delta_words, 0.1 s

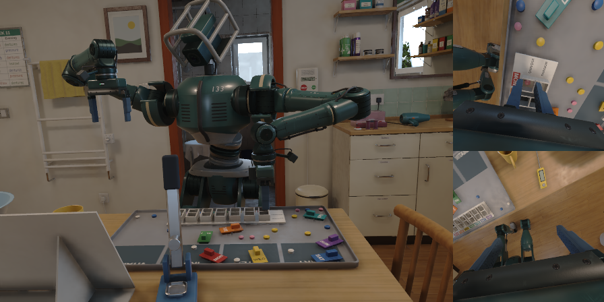R -370 79 1042, 0 100 0, -96 0 29, 110. L 97 342 916, 0 100 0, -8 0 -100, 24. Base. Camera 1191, -1 19 98, 100 5 0

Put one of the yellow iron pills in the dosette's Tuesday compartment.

R right 0 L right 32 up 13 near 5 cw 2 B500500500
